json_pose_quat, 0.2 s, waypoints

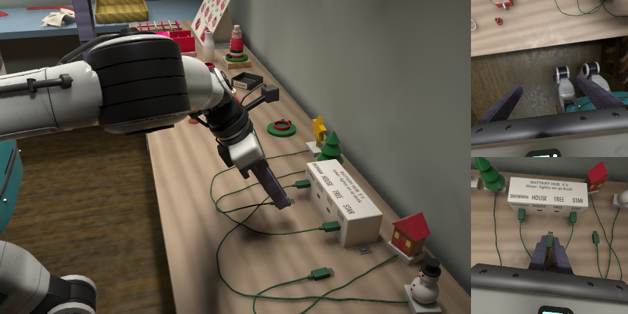R 594 -61 67, 49 -6 -87, -12 -99 0, 15. L 282 230 299, 0 0 -100, 0 -100 0, 128. Base. Camera 338 -700 568, 22 83 -51, 97 -26 0
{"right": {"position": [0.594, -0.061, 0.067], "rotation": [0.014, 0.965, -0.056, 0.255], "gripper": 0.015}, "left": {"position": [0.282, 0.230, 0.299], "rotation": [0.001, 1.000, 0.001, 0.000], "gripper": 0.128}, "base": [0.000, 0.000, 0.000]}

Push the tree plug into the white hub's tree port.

{"right": {"position": [0.619, -0.081, 0.059], "rotation": [0.006, 0.965, -0.022, 0.260], "gripper": 0.000}, "left": {"position": [0.282, 0.231, 0.299]}}
